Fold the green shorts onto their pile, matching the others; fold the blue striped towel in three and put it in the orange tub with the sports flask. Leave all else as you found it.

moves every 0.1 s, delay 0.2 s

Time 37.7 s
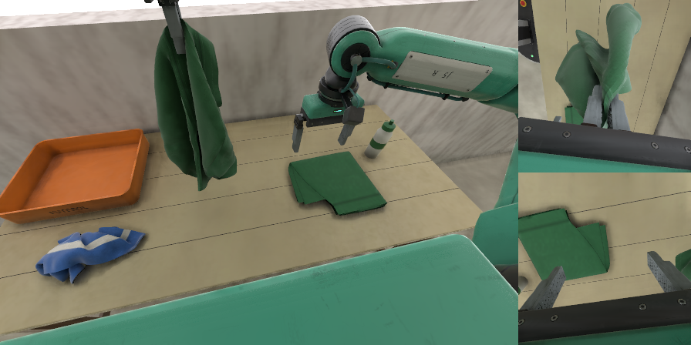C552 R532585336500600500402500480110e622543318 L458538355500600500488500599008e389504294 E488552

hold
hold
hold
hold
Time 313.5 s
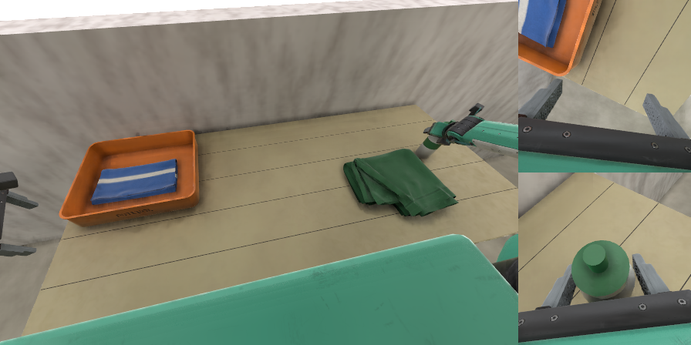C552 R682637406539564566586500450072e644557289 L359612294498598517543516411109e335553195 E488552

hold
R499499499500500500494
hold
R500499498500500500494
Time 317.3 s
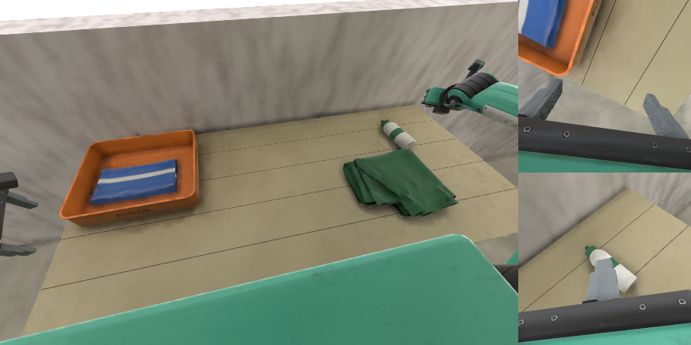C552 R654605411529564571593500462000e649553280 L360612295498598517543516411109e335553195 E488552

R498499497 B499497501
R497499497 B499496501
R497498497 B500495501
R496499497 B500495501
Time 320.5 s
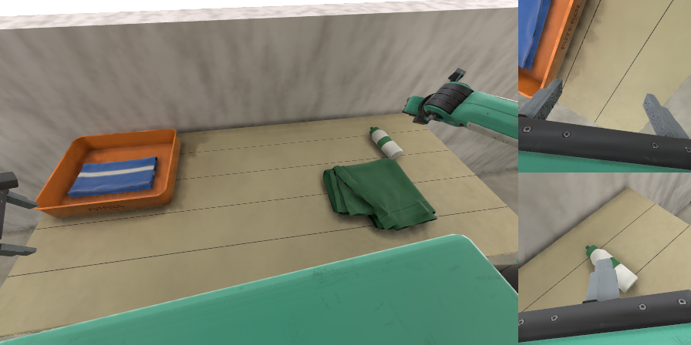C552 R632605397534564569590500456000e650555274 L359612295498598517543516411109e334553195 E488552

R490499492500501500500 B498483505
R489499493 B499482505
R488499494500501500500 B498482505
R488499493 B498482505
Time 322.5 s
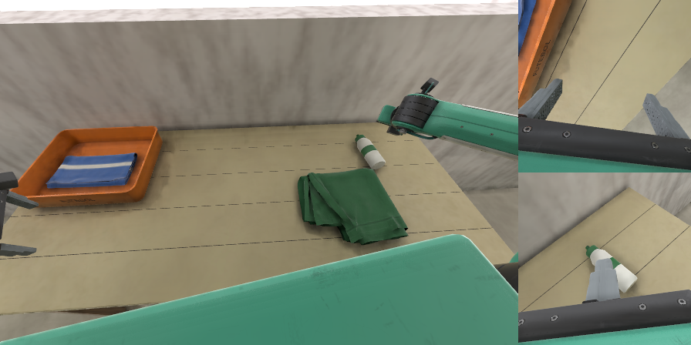C552 R608605383539564566586500450000e648554279 L360612294498598517543516411109e334553195 E488552

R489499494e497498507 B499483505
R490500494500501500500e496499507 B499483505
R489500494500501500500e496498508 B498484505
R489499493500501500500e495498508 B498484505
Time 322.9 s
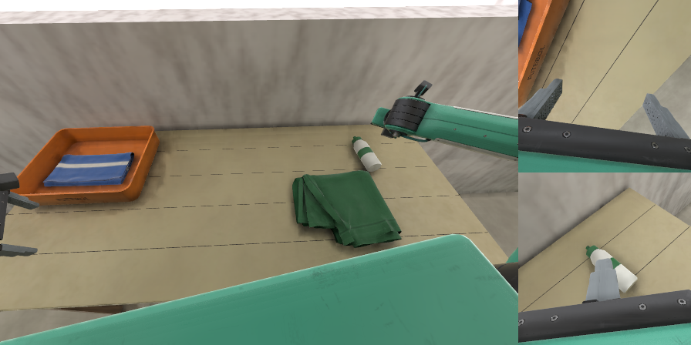C552 R603605381540564566586500448000e648554282 L360613295498598517543516411109e335553195 E488552

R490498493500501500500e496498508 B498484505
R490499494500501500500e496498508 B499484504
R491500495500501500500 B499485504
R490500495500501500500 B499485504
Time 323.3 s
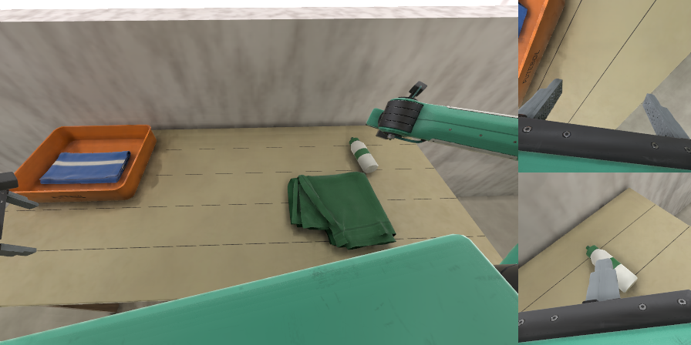C552 R598604379541564565585500447000e647552285 L360612295498598517543516411109e335553195 E488552

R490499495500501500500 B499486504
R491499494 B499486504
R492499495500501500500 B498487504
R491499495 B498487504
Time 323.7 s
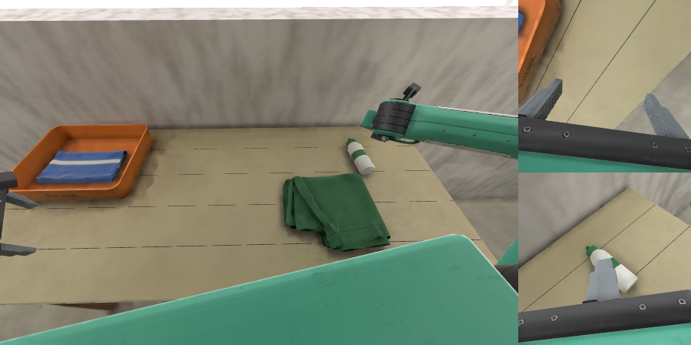C552 R594605377542564565584500446000e645552287 L360612295498598517543516411109e335553195 E488552

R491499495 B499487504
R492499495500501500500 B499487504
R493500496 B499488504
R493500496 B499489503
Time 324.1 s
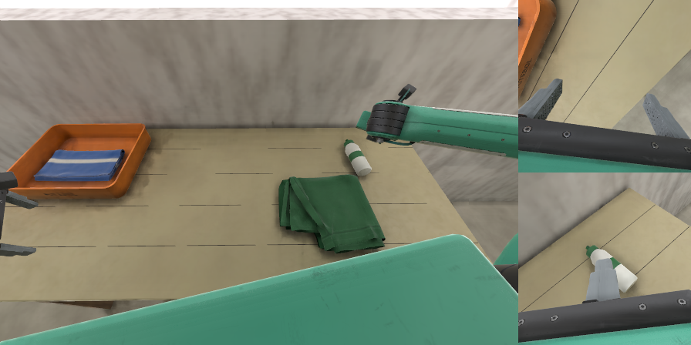C552 R590604375542564564584500445000e644551291 L360612295498598517543516411109e335553195 E488552

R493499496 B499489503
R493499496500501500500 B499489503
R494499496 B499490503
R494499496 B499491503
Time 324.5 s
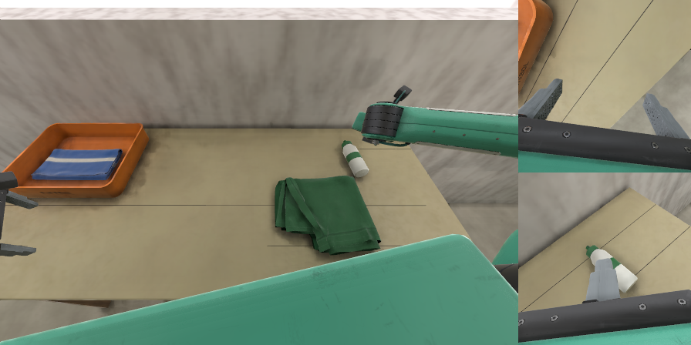C552 R588604374543564564583500445000e643551292 L360612295498598517543516411109e335553195 E488552

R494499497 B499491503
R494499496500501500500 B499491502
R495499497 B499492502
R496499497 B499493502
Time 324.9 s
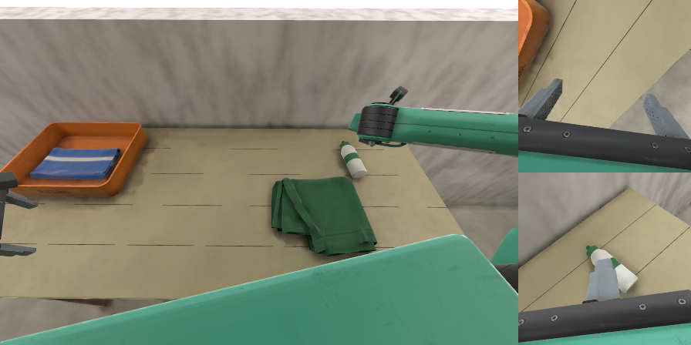C552 R585604373543564563583500444000e641551295 L360612295498598517543516411109e335553195 E488552

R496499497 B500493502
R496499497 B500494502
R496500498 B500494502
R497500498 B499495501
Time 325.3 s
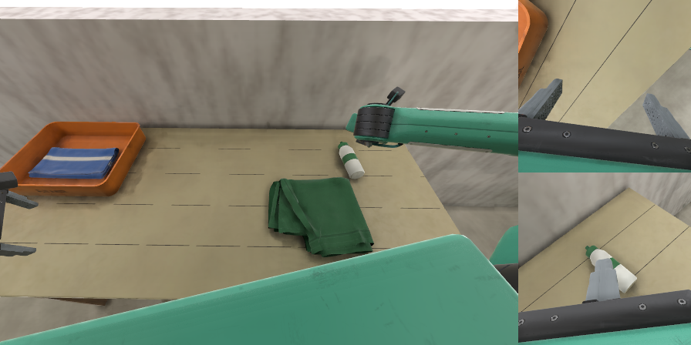C552 R583604372544564563582500443000e640551297 L360612295498598517543516411109e335553195 E488552

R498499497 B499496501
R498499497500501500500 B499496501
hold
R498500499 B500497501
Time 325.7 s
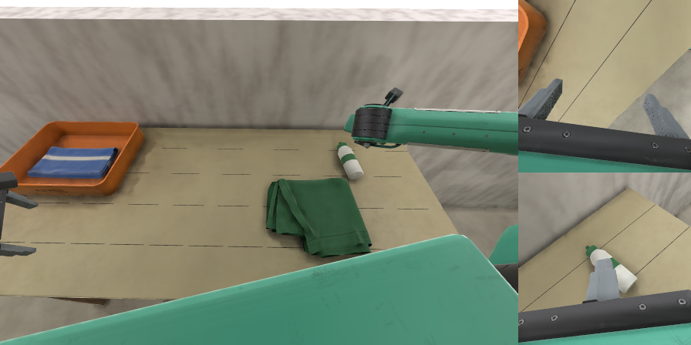C552 R581604371544564563582500443000e640551298 L360612294498598517543516411109e335553195 E488552

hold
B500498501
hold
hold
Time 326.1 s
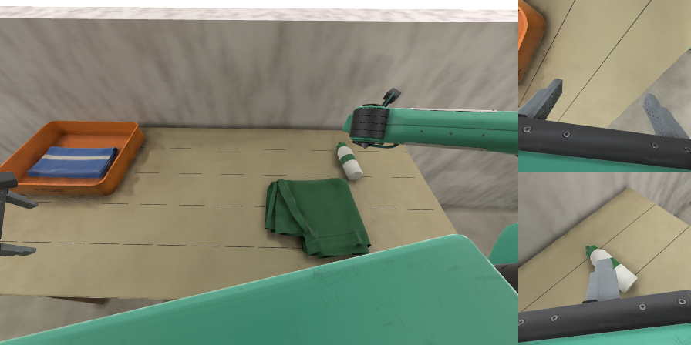C552 R581605371544564563582499443000e639551299 L360612294498598517543516411109e335553195 E488552

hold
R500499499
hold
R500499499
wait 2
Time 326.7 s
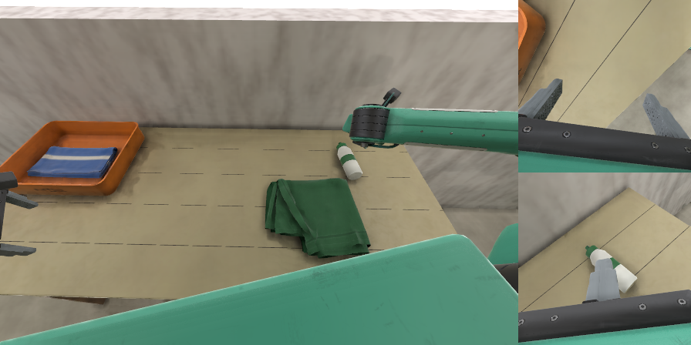C552 R580604371544564563582500443000e639551299 L360612294498598517543516411109e335553195 E488552

R501503501497498501510
R502508503493496502514
R503512505489494503500
R504514506486493504508
R504515506485493504500
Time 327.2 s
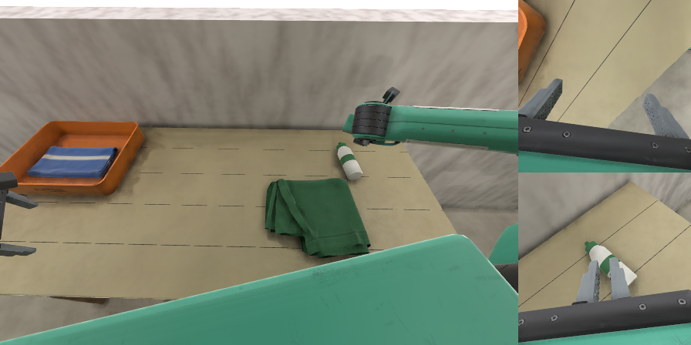C552 R581608373540571558585496447014e640551298 L360612294498598517543516411109e336553195 E488552

R503515506486493504509
R503515506486493504500
R504514506485492504509
R504514506485492504500
